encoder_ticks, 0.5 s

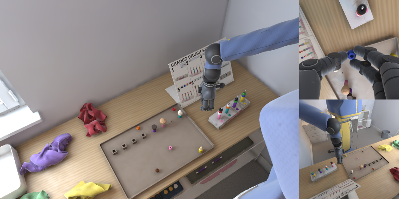R joints 96 67 -121 115 -65 -11 -13, 604 -471 172, 4 -1 -100, -85 52 -4, 6, tips 0 -14 177, 15 18 178, -15 12 178. Torso joints 878. Base. Camera 133 215 1258, 50 -36 -79, -64 -77 -6
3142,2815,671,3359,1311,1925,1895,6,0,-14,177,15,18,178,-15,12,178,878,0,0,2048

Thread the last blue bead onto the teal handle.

3181,2961,675,3353,1269,1944,1661,0,0,-9,175,15,12,176,-15,11,178,879,0,0,2048
